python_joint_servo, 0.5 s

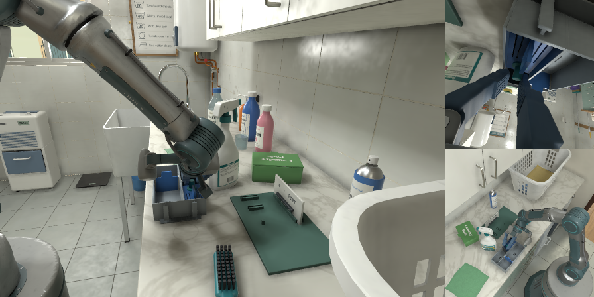R joints -18 19 118 56 64 -130, 393 310 68, -29 69 -67, -93 -37 1, 20. Torso joints 83. Base. Camera 561 -306 395, -11 93 -35, 99 13 2
arm.servo_j([-0.310, 0.327, 2.061, 0.978, 1.110, -2.264])
arm.gripper.move(0.020)
torso.move(0.083)
base.move(0.000, 0.000, 0.000)

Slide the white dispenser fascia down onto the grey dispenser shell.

arm.servo_j([-0.313, 0.246, 1.997, 0.911, 1.191, -2.131])
